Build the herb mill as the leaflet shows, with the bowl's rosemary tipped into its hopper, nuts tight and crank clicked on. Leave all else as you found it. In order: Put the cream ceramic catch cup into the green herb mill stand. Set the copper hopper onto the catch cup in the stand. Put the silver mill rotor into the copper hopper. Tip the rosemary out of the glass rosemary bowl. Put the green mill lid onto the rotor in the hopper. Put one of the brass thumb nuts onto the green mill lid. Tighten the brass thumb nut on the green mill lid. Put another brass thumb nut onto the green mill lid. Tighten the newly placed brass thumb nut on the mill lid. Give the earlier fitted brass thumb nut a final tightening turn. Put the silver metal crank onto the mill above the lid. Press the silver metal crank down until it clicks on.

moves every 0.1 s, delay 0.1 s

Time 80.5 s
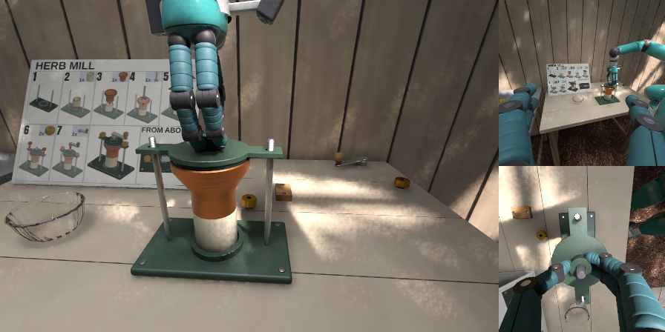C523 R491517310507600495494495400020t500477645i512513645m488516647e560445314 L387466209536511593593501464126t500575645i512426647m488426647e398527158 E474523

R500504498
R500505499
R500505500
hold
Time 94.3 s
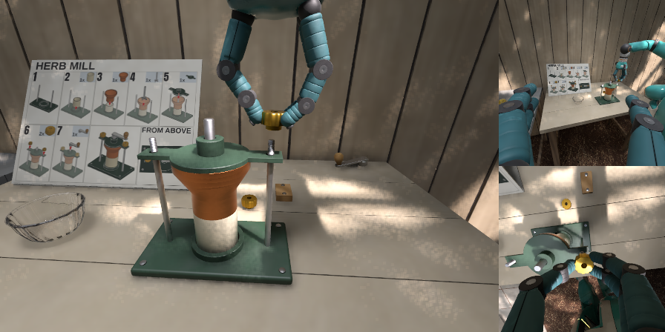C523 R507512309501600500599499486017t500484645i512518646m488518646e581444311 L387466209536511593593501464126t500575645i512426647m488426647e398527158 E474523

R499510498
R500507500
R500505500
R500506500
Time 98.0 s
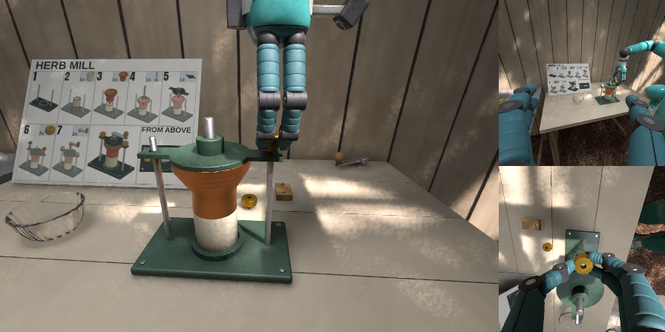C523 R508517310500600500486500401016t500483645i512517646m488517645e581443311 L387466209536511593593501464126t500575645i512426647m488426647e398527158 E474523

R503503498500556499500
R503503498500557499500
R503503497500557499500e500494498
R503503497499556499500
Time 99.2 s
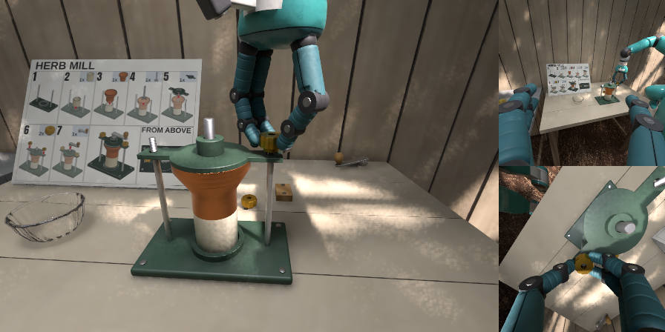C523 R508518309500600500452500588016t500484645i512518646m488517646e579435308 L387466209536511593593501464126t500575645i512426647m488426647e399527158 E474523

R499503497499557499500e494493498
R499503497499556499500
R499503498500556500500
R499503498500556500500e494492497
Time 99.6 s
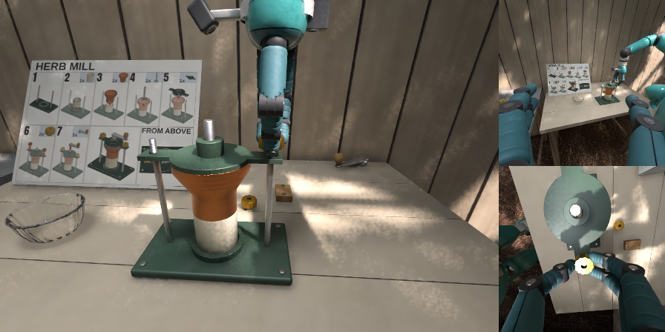C523 R508518309500600500533500594016t500484645i512518646m488517646e577432307 L387466209536511593593501464126t500575645i512426647m488426647e399528158 E474523

R499503499499557499500
R499503499499557499500
R499503499500553500500e494493497
R500503499500533500500
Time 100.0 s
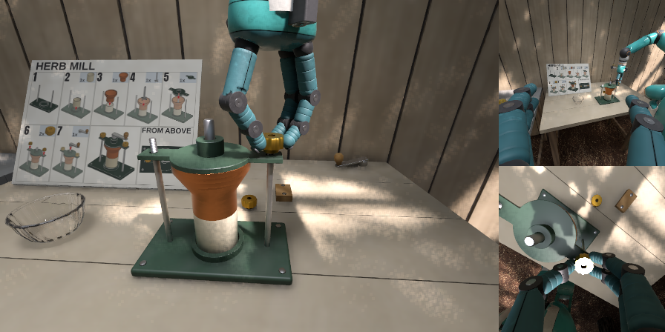C523 R507518309500600500592500540016t500484645i512518646m488517646e575428305 L387466209536511593593501464126t500575645i512426647m488426647e399528158 E474523

R500503499499512500500i500479491m500482494
hold
hold
R501502499500496500500t500512495i500489496m500491497
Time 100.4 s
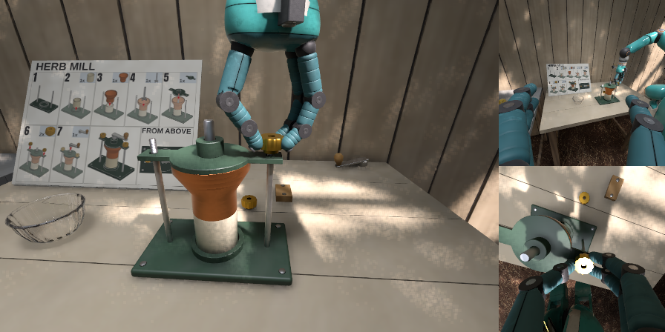C523 R507518309500600500595500530016t500484645i512518646m488517646e574428305 L387466209536511593593501464126t500575645i512426647m488426647e399528158 E474523

R501502499500491500500t500501500i500500501m500500499
R501501499499483500500t500499500i500501500m500502500
R501500500499474500500t500498500i500502500m500503500
R502500500500461500500t500497500i500503500m500503500e504505502
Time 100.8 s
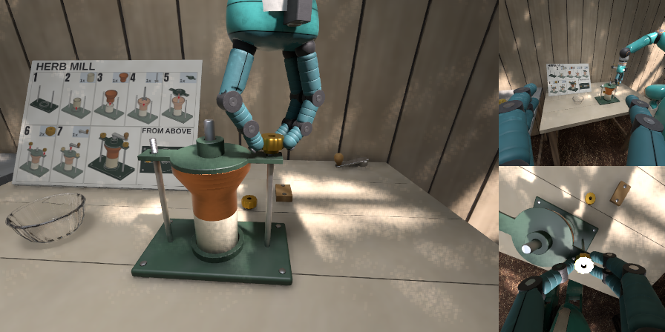C523 R507518309501600499585500553021t500481645i512520647m488519646e575429306 L387466209536511593593501464126t500575645i512426647m488426647e399528158 E474523

R501499500500449501500t500497500i500503500m500504500
R501499500499443501500t500498499e504508503
R501500501500443501500t500497500m500501500
R501500501500443501500
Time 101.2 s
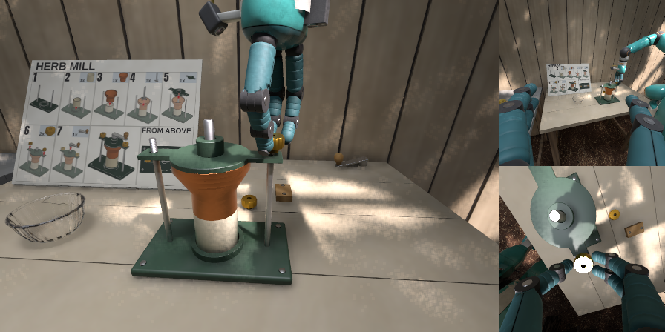C523 R508517309500600500520500598028t500478645i512523647m488523646e577432307 L387466209536511593593501464126t500575645i512426647m488426647e399527158 E474523

R501500500500443500500m500500501e502505502
R500501500500443500500m500501501
R500500500500442500500t500499500
R501500501500443500500e503506502
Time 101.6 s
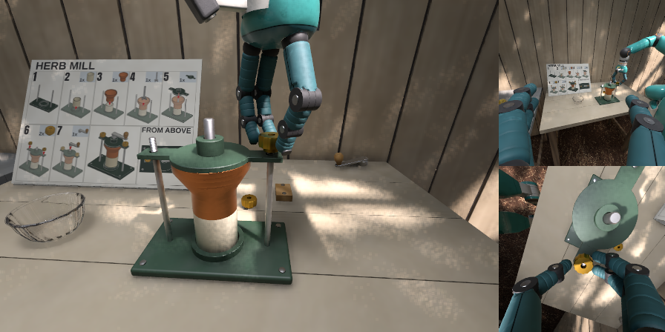C523 R508517309501600500439501579030t500476645i512523647m488523647e579435308 L387466209536511593593501464126t500575645i512426647m488426647e399527158 E474523

R500500501499443501500
R500500501499443501500
R500501501500443500500e501505502
R500500501500443500500
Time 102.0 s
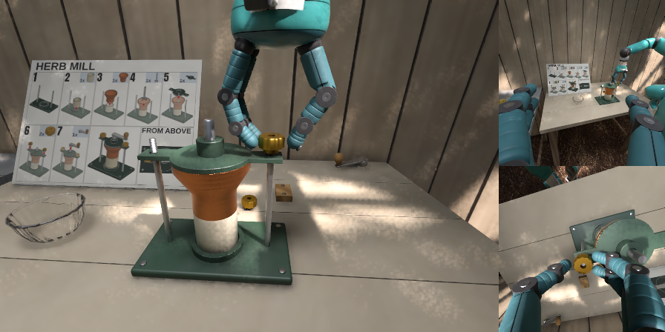C523 R508517310500600499400500506030t500476645i512523647m488523647e580438309 L387466209536511593593501464126t500575645i512426647m488426647e399528158 E474523

R500500500500442500500
R500501500500443501500e502507502
R500501501500442501500
R499500501500442500500
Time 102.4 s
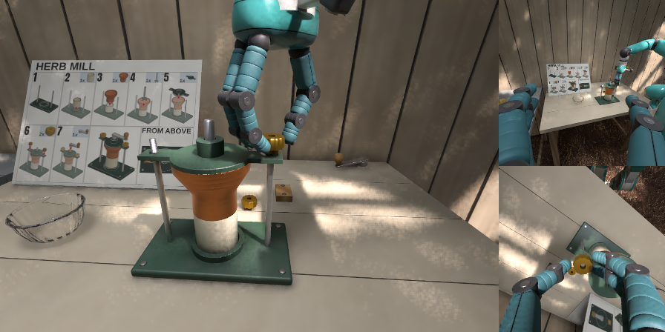C523 R508518310500600500431500428030t500476645i512523647m488523647e581441310 L387466209536511593593501464126t500575645i512426647m488426647e399528158 E474523

R499500500500443500500e499504502
R499500500500443500500
R499500500500443500500
R499500500500443501500e501504501
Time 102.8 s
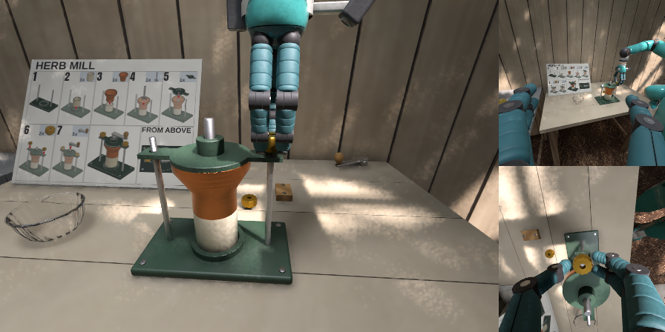C523 R508517310501600500510500401030t500476645i512523647m488523647e580444311 L387466209536511593593501464126t500575645i512426647m488426647e398527158 E474523

R500501500499443501500
R500500499500443500500
R499500499500442500500e499505502
R499500499500442500500
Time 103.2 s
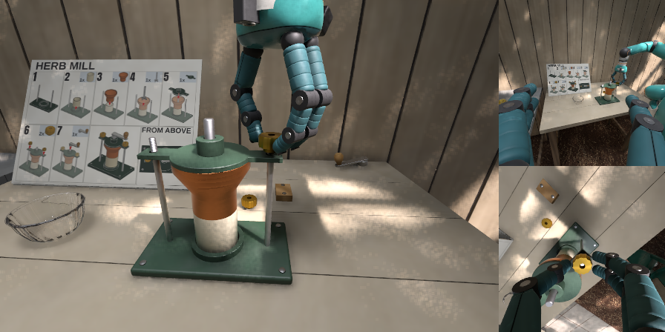C523 R508517310501600500582499443030t500476645i512523647m488523647e581446311 L387466209536511593593501464126t500575645i512426647m488426647e398527158 E474523

R500500500500446501500
R500500500500466501500e501501500
R500500500
hold
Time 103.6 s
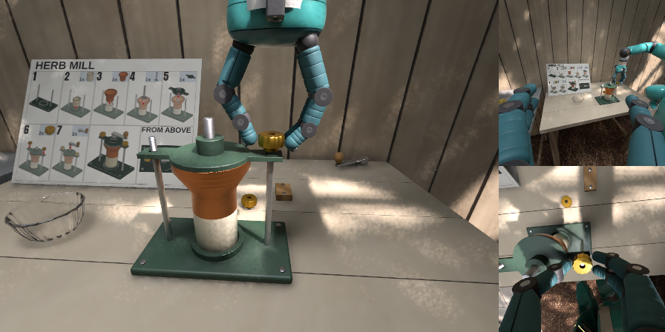C523 R507517310500600500600500491030t500476645i512523647m488523647e581446312 L387466209536511593593501464126t500575645i512426647m488426647e398527158 E474523

hold
Rt500504500i500496500m500495500
R500500500500502500500t500505500i500495500
R500500500500504499500t500505500i500495500m500494500
R500500500500505499500t500505500i500495500m500494500
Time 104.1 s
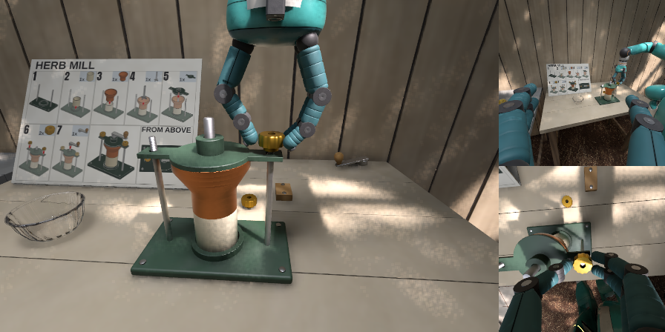C523 R507517310500600500599500489024t500479646i512520647m488520647e581446312 L387466209536511593593501464126t500575645i512426647m488426647e398527158 E474523

R500500500500508500500t500500499i500495500m500499500
R500500500500515500500t500505498i500496498m500496498
R500501501500533500500t500515494i500490496m500488495
R500501501500550500500t500523490i500485493m500482493e500495498
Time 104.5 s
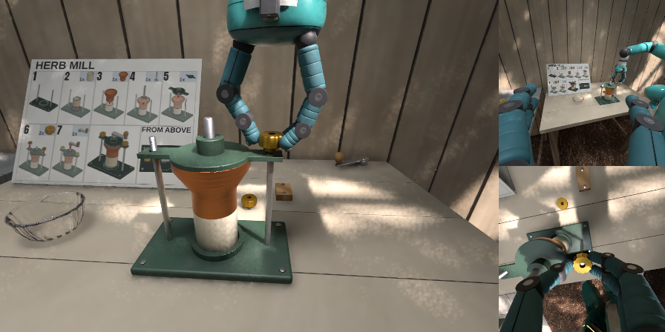C523 R507517310501600500595499470020t500480645i512517647m488518647e581446312 L387466209536511593593501464126t500575645i512426647m488426647e398527158 E474523

R501500500500558500500t500518493i500488495m500486495
R501500500500559499500t500518493i500487495m500486495
R501500500500559499500t500520491i500485494m500484494e499494499
R501500500500559499500t500523490i500484494m500482493
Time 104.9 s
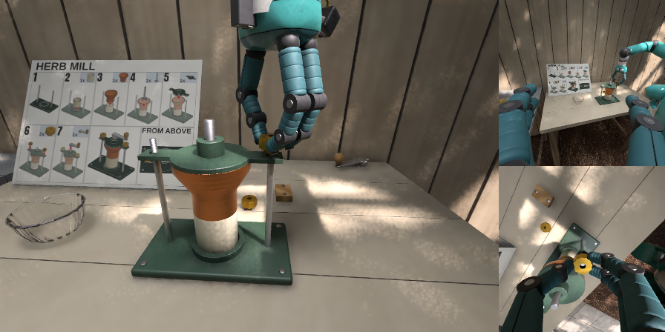C523 R508518310501600499539499408017t500482645i512516646m488517646e580444311 L387466209536511593593501464126t500575645i512426647m488426647e399528158 E474523

R501500500500560500500t500524489i500483493m500481492
R501500500500560500500e500493497
R501500499500559499500t500523489
R501500499500559499500
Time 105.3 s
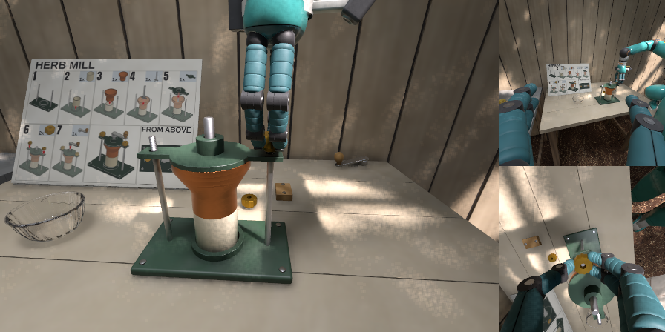C523 R508517310500600499453500412017t500482645i512516646m488517646e580441310 L387466209536511593593501464126t500575645i512426647m488426647e399527158 E474523

R501500499500560499500e499493498
R501500499500560499500
R500500499500559499500
R500500499500559500500e499492497
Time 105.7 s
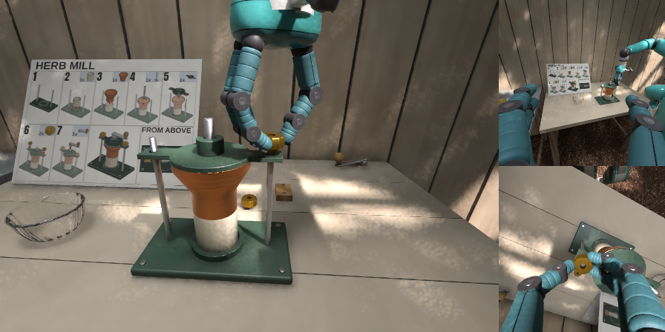C523 R508517310501600499402501481017t500482645i512516646m488517646e580439309 L387466209536511593593501464126t500575645i512426647m488426647e399527158 E474523

R500500499501559500500
R500500499500559499500
R500500499500560499500e496494498
R500500499500560499500
